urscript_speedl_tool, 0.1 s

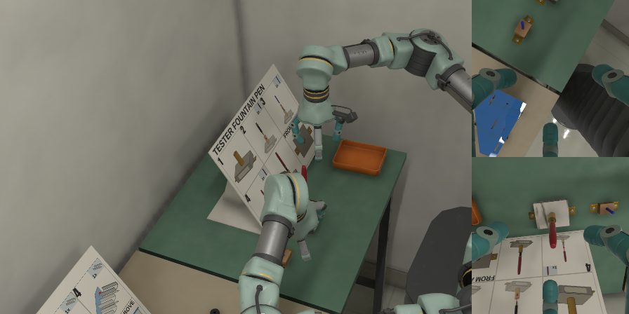R 104 1064 1228, 1 100 -1, -89 0 -46, 81, tips 0 -55 147, 40 23 147, -40 23 147. L 45 1092 965, 13 91 39, 77 -34 53, 82, tips 0 55 147, 40 -23 147, -40 -23 147. Base. Camera 2166, -6 66 75, 100 9 0

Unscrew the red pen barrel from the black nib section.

speedl(in_tool([-0.053, 0.066, 0.056, 0.02, 0.04, 0.44]), a=5) # right
rq_move(144) # right
set_thumb([0.000, 0.025, 0.000]) # right
set_index([-0.034, -0.017, 0.000]) # right
set_middle([0.035, -0.017, 0.000]) # right
speedl(in_tool([-0.007, 0.084, 0.089, -0.48, 0.23, 0.50]), a=5) # left
rq_move(143) # left
set_thumb([0.000, -0.024, 0.000]) # left
set_index([-0.033, 0.014, 0.000]) # left
set_middle([0.033, 0.017, 0.000]) # left
set_base([0.000, 0.000, 0.00])
